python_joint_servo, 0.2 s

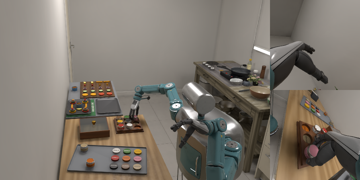R joints 86 120 -96 70 143 -76 -97, 193 -675 44, 0 0 -100, 82 57 0, 57, tips 15 11 124, 24 83 126, 6 83 125. L joints 93 36 -15 144 23 -115 38, 455 259 468, 88 9 -46, -45 -8 -89, 96, tips 15 12 123, 21 -106 124, 4 -106 125. Torso joints 218. Base. Camera 1036 1012 1059, -41 -83 -38, -90 44 3
right.servo_j([1.500, 2.094, -1.673, 1.222, 2.498, -1.325, -1.698])
right.gripper.move(0.057)
right.move_thumb(0.015, 0.011, 0.124)
right.move_index(0.024, 0.083, 0.126)
right.move_middle(0.006, 0.083, 0.125)
left.servo_j([1.630, 0.629, -0.270, 2.511, 0.408, -2.007, 0.666])
left.gripper.move(0.096)
left.move_thumb(0.015, 0.012, 0.123)
left.move_index(0.021, -0.106, 0.124)
left.move_middle(0.004, -0.106, 0.125)
torso.move(0.218)
base.move(0.000, 0.000, 0.000)

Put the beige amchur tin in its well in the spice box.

right.servo_j([1.463, 2.113, -1.575, 1.231, 2.481, -1.375, -1.649])
right.gripper.move(0.060)
right.move_thumb(0.016, 0.010, 0.124)
right.move_index(0.024, 0.084, 0.126)
right.move_middle(0.006, 0.084, 0.125)
